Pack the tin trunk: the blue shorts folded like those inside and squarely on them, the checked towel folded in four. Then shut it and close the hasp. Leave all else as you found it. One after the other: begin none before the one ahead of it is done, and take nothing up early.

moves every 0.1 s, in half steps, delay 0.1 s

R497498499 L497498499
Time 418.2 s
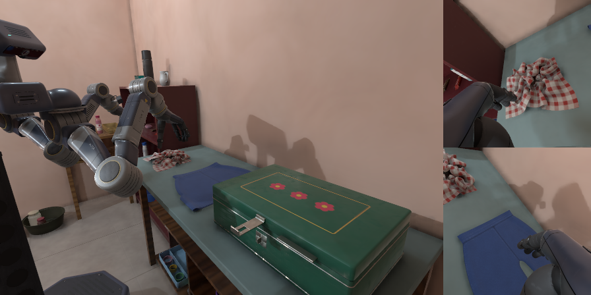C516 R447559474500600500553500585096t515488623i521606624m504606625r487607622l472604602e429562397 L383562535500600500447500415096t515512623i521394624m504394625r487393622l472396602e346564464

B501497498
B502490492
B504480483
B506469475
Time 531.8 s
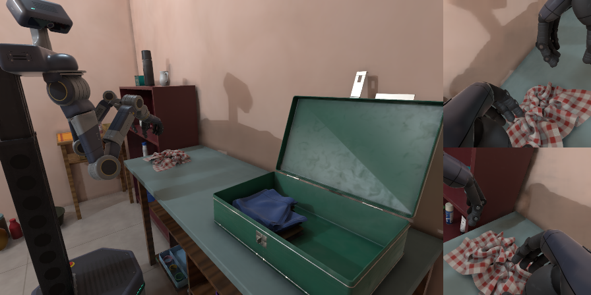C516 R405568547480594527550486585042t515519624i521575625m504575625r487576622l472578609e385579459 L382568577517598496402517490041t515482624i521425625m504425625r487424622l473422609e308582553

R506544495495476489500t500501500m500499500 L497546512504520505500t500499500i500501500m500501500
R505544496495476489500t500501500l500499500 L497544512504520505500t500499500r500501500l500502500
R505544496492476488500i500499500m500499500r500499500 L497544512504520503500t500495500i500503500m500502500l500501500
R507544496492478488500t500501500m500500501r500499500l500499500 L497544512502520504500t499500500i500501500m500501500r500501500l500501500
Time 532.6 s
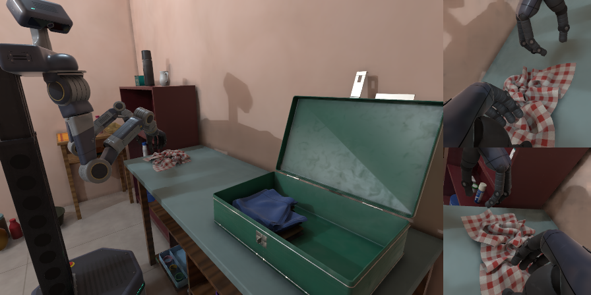C516 R408589545491599512512490599036t515522624i521572625m504573625r487573622l472575609e377581457 L381590584508600497403509523035t515478624i521428625m504428625r488427622l472425609e305582551

R505544496492478488500i500499500m500499500r500499500 L497542512504520505500r500501500
R506544495492476488500r500499500l500498500e512496492 L497542512502520504500r500501500l500501500
R506544495494476487500t500505499i500498499m500498499e512496492 L497544512502520504500t500499500i500501500r500501500l500501500
R505544496495478489500t500499500i500499500m500499500 L497544512504518505500
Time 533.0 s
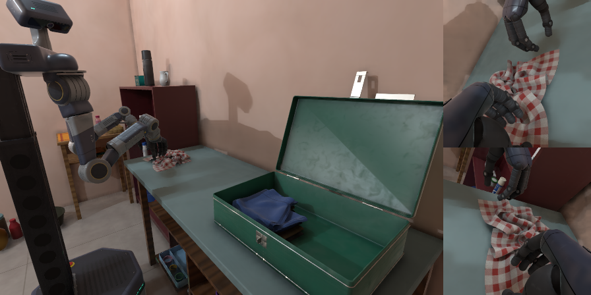C516 R410598544497600506496494600033t515523624i521571625m504572625r487572622l472574609e378580456 L381598586505600497407506536034t515478624i521429625m504428625r488428622l472426609e307582553

R501544497t500503500i500498500m500499500 L496544506504512503500
R499542498499496498500t501506499i500496500m500498500 L498542501
R497536499t500499500i500501500m500499500 L499536498
R497528499m500501500 L499528498
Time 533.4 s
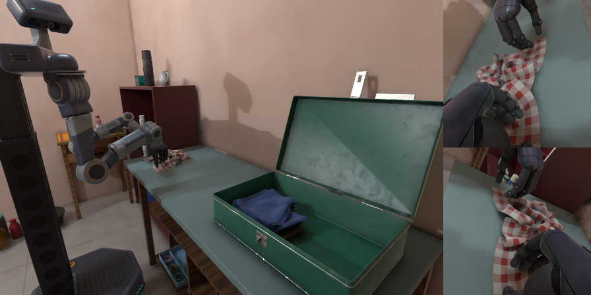C516 R410608544499600504490496599029t515526624i521569625m504570625r487572622l472573609e374581457 L381608587504600498409504541034t515477624i521429625m504429625r488428622l472426609e306582552

R500520500m500501500 L497520499
R499514498 L499514498
R499508498 L499508498
R499504498 L499504498
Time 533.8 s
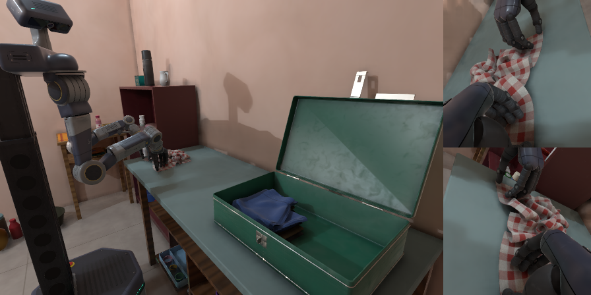C516 R410611544499600504490496599033t515523624i521571625m504571625r487572622l472573609e372581457 L381611587504600498409504541034t515477624i521429625m504429625r488428622l472426609e304582551

Rt500500501
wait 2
Rt500499500 Lt501500500
Rt501500500r500497500l500498500 Lr500502500l500503500
Rt501505499i500498500m500499500r500494500l500495500 Lt501494499i500503500m500502500r500506500l500506500
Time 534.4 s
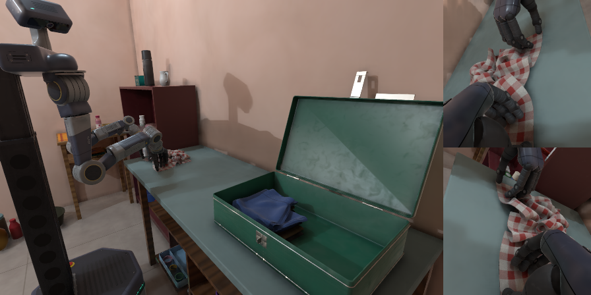C516 R410611544500600504490496599032t515524624i521571625m504571625r487572622l472573609e372581457 L381611587504600499409504541033t515477624i521429625m504429625r488428622l472426609e305582551

Rt501510498i500495499m500498499 Lt501487497i500506499m500503499
Rt502518496i500492498m500496499 Lt502478494i500511497m500506498
R498502501t500500501i500498501m500498501r500501500 L498500501499500498500t502476492i500513496m500507498r500502500l500502500
R498500501502500499500t499497501i500501501m500500501r500498500l500498500 L498500501t502484495m500506499r500503500l500503500
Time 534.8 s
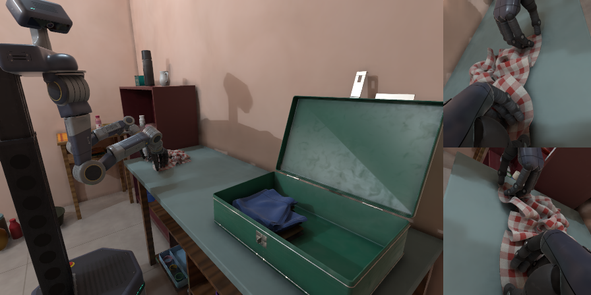C516 R410611544499600504490496599016t516536622i521564624m504568624r487566622l472569609e372581457 L381611587504600498409504541009t516460620i521438623m504434624r488434622l472432609e304582551

Rt500504499i500496499m500497499r500496500l500496500 Lt501494498i500505499m500504499r500504500l500504500
R499500498502500499500t501514495i500490497m500494498l500496500 L499498498499500498500t500499501i499504500m500503500r500504500l500504500
R499500498503500501500t501517494i500490497m500494498 L499498498t500502502i499502501r500504500l500504500
Rt501514495i500492498m500495499r500498500l501498500 Lt500503502r500503500l500503500
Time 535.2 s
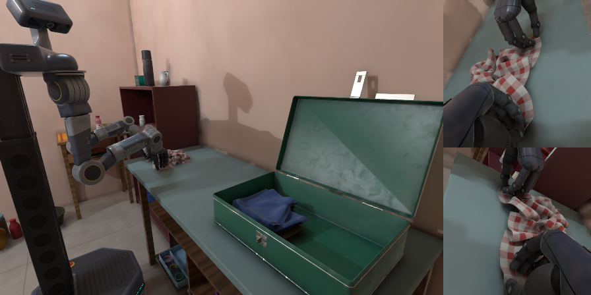C516 R410611544500600505490495599004t516543620i521559623m504564624r487563622l472565609e371582458 L381611587505600498409506541000t516453618i521442623m504439623r488439622l472437610e304582551

Rt501509497i500495499m500496500r500498500l501498500 L497500499t500503502i500502500m500501501r500503500l500503500
R499500498502500499500i499494499m500497500r500497500l500497500 L497500499499500498500t500504502i500501500r500503500l500503500
Rt499486506i500506502m500504502l500498500 Lt500502502m500501501
R499498498502500499500t499491504i500502501m500502501r500501500l500501500 L497500499499500498500t500501501i500501500m500502500r500502500l501502500
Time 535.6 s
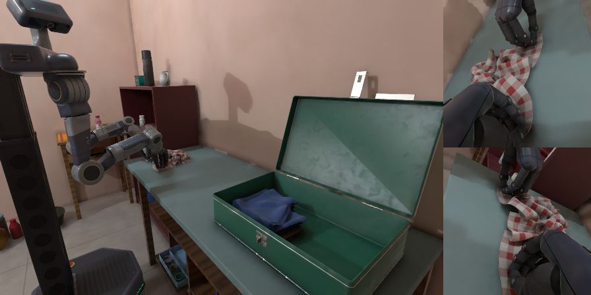C516 R411612544500600506490494599000t516546620i521558624m504560624r487560622l472561609e369582458 L381612587506600497409506541000t516457621i520443624m504440624r488443622l472441610e304582550

R497498499503500501500t499489504i500501501m500499501r500499500l500500499 Lt500498500i500502500
Rt500498501i500500501m500500501r500498500l500498500 L499498498499500498500t500495498i500504499m500503499r500502500l500502500
R499500498503500501500t501506498i500497499m500499500r500497500l500497500 Lt501494498i500505499
Rt500497501i501500500r500497500l500497500 L497500499498500496500t501493497i500505498m500503499r500502500l500502500
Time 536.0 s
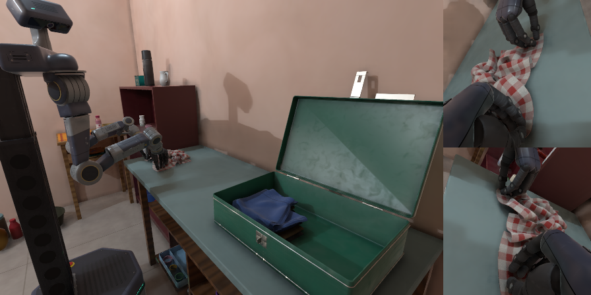C516 R410611544499600508490492599006t515539623i521560625m504561625r487558622l472561609e368582458 L381611587507600497409508541000t516455621i520445624m504443624r488445622l472443610e304582550

R499500498504500500500t500503499i500497499m500498499l500497500 Lt501494498m500502500
Rt499496502i500500501m500498500r500499500l500499500 L498500501499500498500t499508503i500499501m500500502r500498500l500498500
Ri500498501m500497501 L500498500501500497500t500503502i500500501m500498502r499500500l500500499
Ri500498501m500497501 Lt501492497i500505498m500501499r500501500l500501500
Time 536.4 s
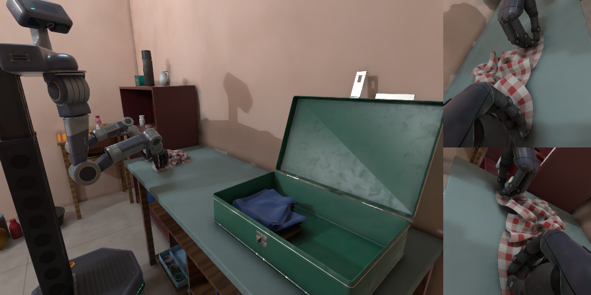C516 R410611544499599510490490599003t516541623i521558625m504559625r487556622l472558609e367582459 L381612587509600496409510541000t515457622i521444625m504444625r488445622l472443609e303582550

Rt500506498i500495498m500498499r500497500l500498500 L499500498499500498500t502484494i500510497m500504498r500503500l500503500
R498502496t500499501i500496500m500497500l500497500 Lt502484493i500510496m500505498
Rt499500501i500496500m500496500r500495500l500495500 Lt503482491i499512495m501504498
R497500499t500499502r500495500l500495500 Lt503482490i498514494m501504498r500501500l500501500
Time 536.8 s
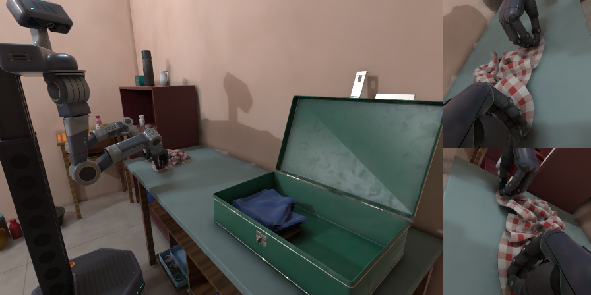C516 R410611544499599510490490599000t515543623i521554626m504555625r487553622l472556609e366582459 L381612587510599496409511541000t515452621i522445625m504447623r487448622l472446609e303582550

Rt500501501i500494499m500495500r500495500l500495500
Rt500502501i500494499m500495500r500496500l500496500 Lt504483491
Rt500503500i500494498m500495500
Rt500504500i499494498m500495499
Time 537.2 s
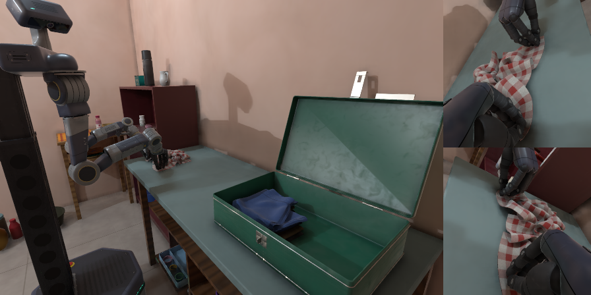C516 R410611544499599510490490599000t515543625i522552626m504551626r487548622l472550609e366582459 L381612587510599496409511541000t514451620i520445625m505447623r487448622l472447609e303582550

Rt501507497i499493497m500497498
Rt502518492i498487495m501495497
Rt504528485i497481492m501492495
Rt504529485
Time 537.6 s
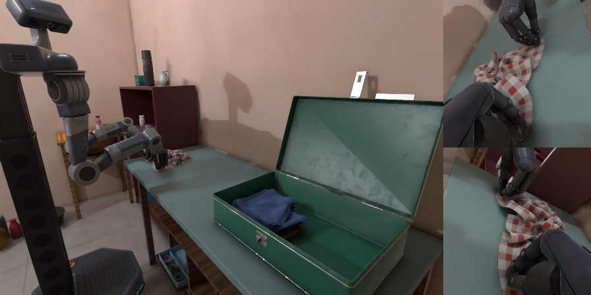C516 R410611544499600510490490599000t514545624i522552626m504548625r487547622l472549609e366582459 L381612587510599496409511541000t514451620i520445625m505447623r487448622l472447609e303582550

hold
Rt504525487
hold
hold
R498494501497500499500t504522489i496485494m501494497r500501500l500501500 L499496498
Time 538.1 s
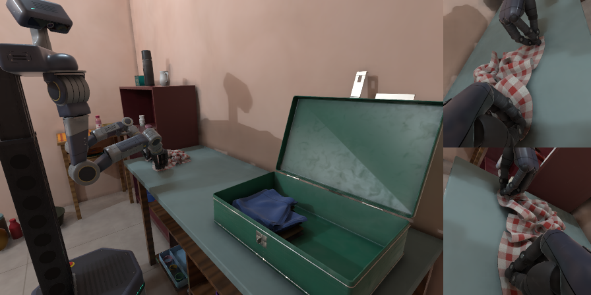C516 R410611544499600510490490599000t514547623i523549625m504548625r487547622l472549609e366582459 L381611587510599496409511541000t514451620i520445625m505447623r487448622l472447609e303582550

R500488504493500499500t503511495i497492496m500499498r500503500l500503500 L499494498
R500488504488500499500t501491501i498506500m500510501r500512500l500511501 L499490498
R498492501488500499500t501493501i500503499m500505500r500506500l500505500 L499490498m500504498
R497496499493500499500t501485502i500509501m500510501r500510500l500509500 L497490499t501507504i501502500m499499502r500504500l500504500
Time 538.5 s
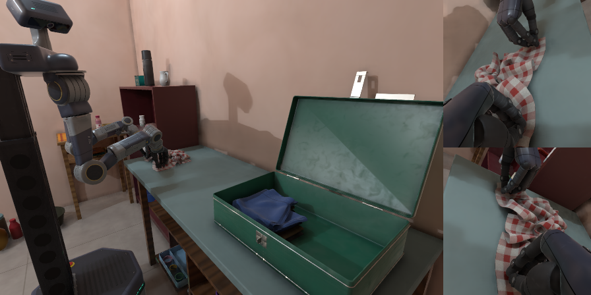C516 R411609544500600502490498599000t514542623i522554625m504555625r487555622l472557610e375581457 L381610587510599496409511541000t514451620i520445625m505447623r487448622l472447609e304582550

R498498501495500498500t501493501i499504500m500504500r500503500l501504499 L497488499t501506504i501504500m499501502r500505500
Rt500489500i499511500m500511500r500508500l500510500 L497486499m500502501r501500500l501500500
Rt500498500i499502499m500503500r500503500l500503500 L500488500t501499500i500503499m500501500r500498500
R499502498t500491500i500509500m500509500r500509500l500509500 L500490500t501494498i499505498m500502499
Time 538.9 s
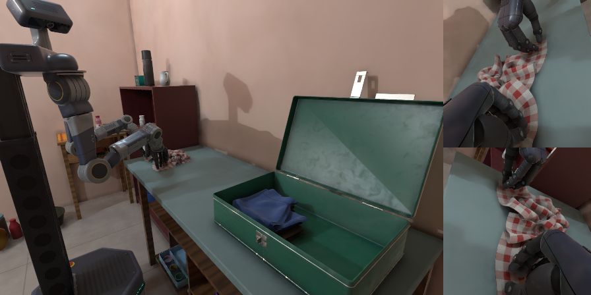C516 R410609544501600500490500599018t515531624i521563625m504564625r487562622l472565609e377580456 L381607587510599496409511541000t515457624i521446626m504448625r488450622l473448609e304582550

Rt500490500i500510500m500510500r500509500l501510500 Lt501497499i500503499m500501500l500499500
Rr500510500l500510500 Li500503499
Rt500495500m500504500l500505500
hold
